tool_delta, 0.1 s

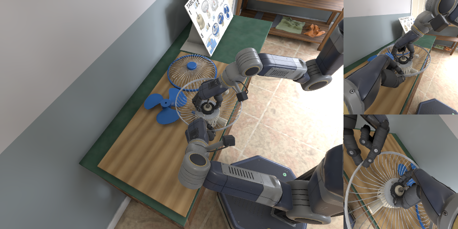R 82 641 448, 0 100 0, -100 0 3, 49, tips 15 15 124, 24 78 125, 7 79 125, -10 40 64, -21 40 58. L 81 608 324, 50 80 34, 36 17 -92, 0, tips 15 -40 124, 16 -53 125, 7 -45 63, -10 -43 56, -22 -41 51. Base. Camera 757, -8 83 55, 100 10 0

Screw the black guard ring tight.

R499500500500500539485t502515498i499491499m499491498r500500497l501500498 L500500500t503487495i503515494m500500500r500500500l500500500 B500500500
